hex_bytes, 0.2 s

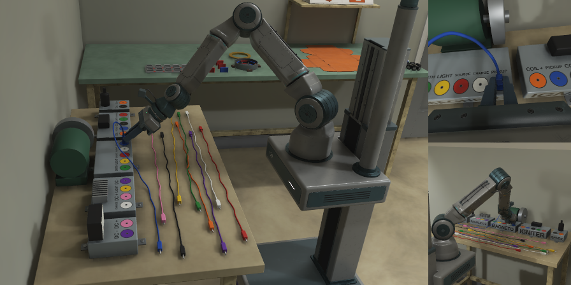R -261 706 1317, -75 65 -15, -19 0 98, 11. Base. Camera 1580, 2 48 88, 100 -5 0

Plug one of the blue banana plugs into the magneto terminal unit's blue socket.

7F380C8167F97FD7FEFFB800800800
